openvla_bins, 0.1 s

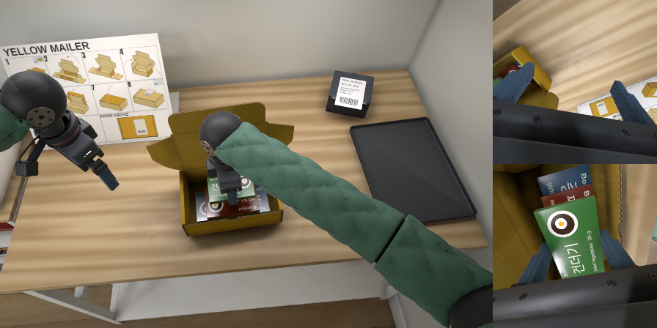R -36 53 823, 4 53 85, 14 84 -53, 67. L -316 11 703, 5 53 85, -81 -48 34, 110. Base. Camera 832, -4 -53 -85

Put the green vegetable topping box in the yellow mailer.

128 128 128 128 128 128 138 128 128 128 128 128 128 254 128 128 128
